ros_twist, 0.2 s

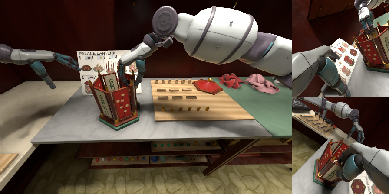R 660 52 204, 0 7 -100, 2 100 7, 18, tips 22 39 153, 34 77 155, 9 77 154. L 725 395 206, 25 -24 -94, -66 66 -35, 119, tips 22 14 152, 30 -130 154, 6 -130 154. Base. Head -1 39. Camera 266 -2 433, 78 -2 -63, -2 -100 0

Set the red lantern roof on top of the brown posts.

right_twist: {linear: {x: 0.006, y: -0.010, z: 0.163}, angular: {x: 0.01, y: -0.01, z: -0.05}}
right_gripper: {position: 0.020}
right_thumb: {thumb_x: -0.001, thumb_y: -0.005, thumb_z: 0.000}
right_index: {index_x: -0.005, index_y: 0.010, index_z: 0.000}
right_middle: {middle_x: 0.000, middle_y: 0.010, middle_z: 0.000}
left_twist: {linear: {x: 0.000, y: 0.000, z: 0.000}, angular: {x: 0.00, y: 0.00, z: 0.00}}
left_gripper: {position: 0.119}
left_thumb: {thumb_x: 0.000, thumb_y: 0.000, thumb_z: 0.000}
left_index: {index_x: 0.000, index_y: 0.000, index_z: 0.000}
left_middle: {middle_x: 0.000, middle_y: 0.000, middle_z: 0.000}
cmd_vel: {linear: {x: 0.000, y: 0.000}, angular: {z: 0.00}}
head: {pan: 0.00, tilt: 0.00}
